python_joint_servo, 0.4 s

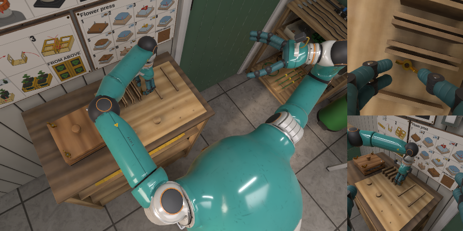R joints 48 86 63 137 -61 81 -68, 317 -218 390, 66 67 -34, 74 -65 15, 126, tips 0 -75 146, 12 74 147, -12 74 147. L joints 124 37 -82 71 -82 97 73, 572 46 55, -6 14 -99, 98 21 -3, 33, tips 0 25 145, 12 -25 147, -12 -25 146. Torso joints 349. Base. Camera 83 292 892, 32 -31 -89, -54 -84 10
right.servo_j([0.843, 1.499, 1.103, 2.386, -1.068, 1.414, -1.191])
right.gripper.move(0.126)
right.move_thumb(0.000, -0.075, 0.146)
right.move_index(0.012, 0.074, 0.147)
right.move_middle(-0.012, 0.074, 0.147)
left.servo_j([2.163, 0.644, -1.434, 1.239, -1.428, 1.686, 1.272])
left.gripper.move(0.033)
left.move_thumb(0.000, 0.025, 0.145)
left.move_index(0.012, -0.025, 0.147)
left.move_middle(-0.012, -0.025, 0.146)
torso.move(0.349)
base.move(0.000, 0.000, 0.000)

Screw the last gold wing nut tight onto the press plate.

left.servo_j([2.128, 0.639, -1.448, 1.235, -1.444, 1.662, 1.270])
left.gripper.move(0.034)
left.move_middle(-0.012, -0.025, 0.147)
